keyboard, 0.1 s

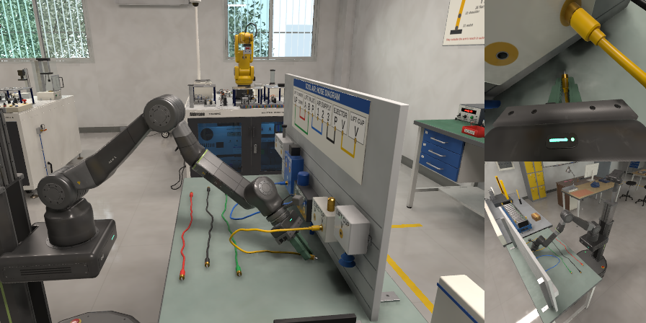R 185 555 857, 60 74 -31, -46 0 -89, 12. Base. Camera 570, 0 31 95, 100 0 0

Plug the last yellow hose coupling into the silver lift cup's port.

> x12
